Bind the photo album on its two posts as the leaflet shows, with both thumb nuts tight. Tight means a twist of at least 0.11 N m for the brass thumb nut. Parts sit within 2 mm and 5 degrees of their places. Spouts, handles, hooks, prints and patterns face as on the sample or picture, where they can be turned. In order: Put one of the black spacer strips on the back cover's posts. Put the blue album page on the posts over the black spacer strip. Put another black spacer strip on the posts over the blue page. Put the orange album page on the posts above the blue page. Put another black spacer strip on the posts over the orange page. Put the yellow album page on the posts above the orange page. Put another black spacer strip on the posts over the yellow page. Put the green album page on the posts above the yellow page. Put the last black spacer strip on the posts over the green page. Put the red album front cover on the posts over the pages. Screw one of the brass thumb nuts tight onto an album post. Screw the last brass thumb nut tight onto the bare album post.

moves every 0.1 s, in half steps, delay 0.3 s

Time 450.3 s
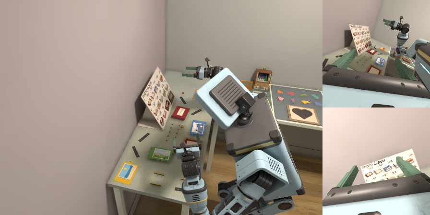C538 R536706609404507526527513595110e626764623 L530734482500508600599488501110e554793392

hold
R500494500e508488502 L500494500e498488489
R502478499e519466504 L502478499e498464475
R503460498501500502500e525446505 L502460499501500502500e499442465
R502450499e523436507 L502452499e498432468
R500450500e518436505 L500452500e497434473
R498458501e515444502 L498458501e502438477
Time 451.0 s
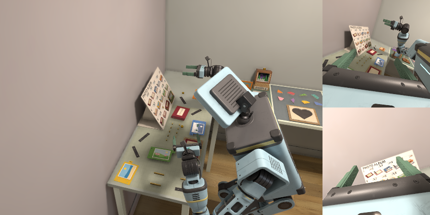C538 R537701609404506526527513595110e629757624 L530728482500507600599488501110e554786388

R498474501499500498500e517460496 L498472501e514448477
R497492499e512480497 L497492499499500498500e513470480
R497504499e506496498 Le507490488
hold
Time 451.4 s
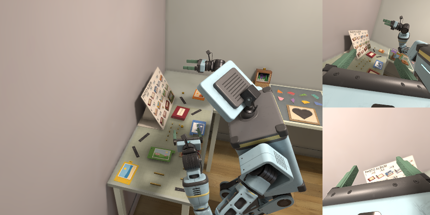C538 R537692610404507526527513595110e633745624 L530719482500507600599488501110e555773382

hold
hold
hold
R500496500
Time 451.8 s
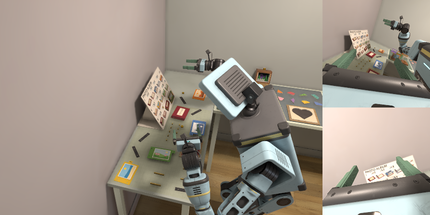C538 R536693609404507526527514595110e634744624 L530720482500508600599488501110e555771381

R499494503499500503500
R497488507500502507500
R495482510499502513500
R495476510499502517500e504502500
R494472513500502519500e510500501
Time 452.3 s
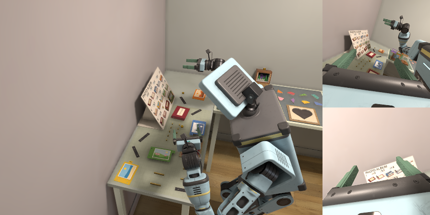C538 R536692610404506527527514595110e634744624 L530720482500508600599488501110e555771381

R494466513501502523500e506500498
R495462515503500527500e508504497
R495462515504500528500e508506497
R498458511505498530500e506504498
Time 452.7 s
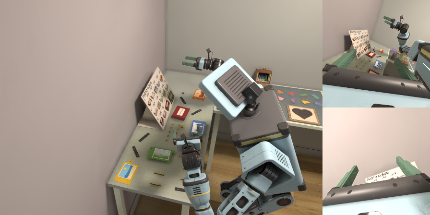C538 R535685613405491528526519595110e635744624 L530720482500508600599488501110e555771381

R500456507508496531500e508504497
R502460503512494530500e509506496
R502464496517492530500e509506496
R502470489517490527500e508506497
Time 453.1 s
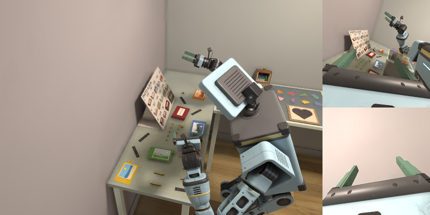C538 R534676616409469526521520596110e636745624 L530720482500508600599488501110e555771381

R503478479522486524500e509504496
R501490471526482519500e512504497
R498504463527480513500e512504497
R494520457531478508500e514506496
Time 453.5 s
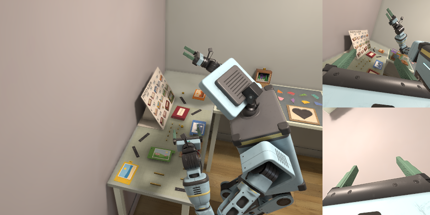C538 R535669613415448513510509599110e639746623 L530720482500508600599488501110e555771381

R490538452536474501500e514504496
R488558451537474491500e514502496
R485576450537474483500
R483594454536476475500e512500497
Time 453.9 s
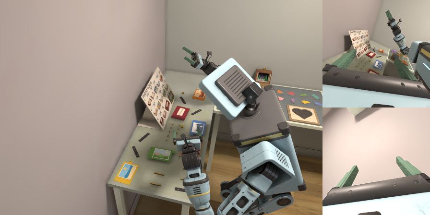C538 R533674604419443486493486599110e641747622 L530720482500508600599488501110e555771381

R485612462536476467500e517502496
R487630473536480460500e517498496
R492642484535482454500e515496498
R500652496533486448500e515496498
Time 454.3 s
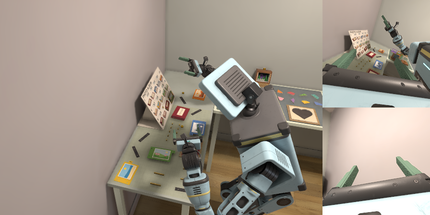C538 R530694594416466458470464588110e645748621 L530720482500508600599488501110e555771381

R509654511530490443500e515498498
R520654523529494441500e513496499
R530652533526500441500e512498497
R540642541523504440500e512496497
